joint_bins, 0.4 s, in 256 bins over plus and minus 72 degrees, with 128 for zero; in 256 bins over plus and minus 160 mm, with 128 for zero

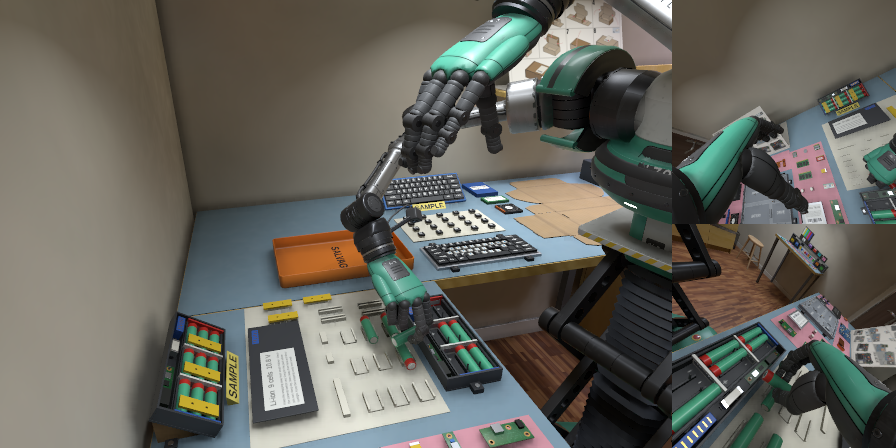R joints 76 52 -90 89 120 -57 -72, 466 -139 54, -4 9 -100, -6 99 9, 13, tips 15 32 124, 23 61 125, 7 61 125, -10 42 56, -22 42 51. L joints 97 13 -56 91 52 -110 60, 519 -10 409, 0 0 -100, -100 0 0, 96, tips 15 12 123, 21 -106 124, 4 -106 125, -13 -107 122, -28 -104 102. Torso joints 262. Base. Camera 833 347 531, -39 -82 -41, -90 44 -3

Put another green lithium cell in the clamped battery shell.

131 103 126 106 132 89 89 1 128 128 128 128 128 128 128 128 128 128 128 128 128 128 128 128 128 128 128 128 128 128 255 128 128 128 128 128 128 128 128 128 128 128 128 128 128 128 127 128 128 128
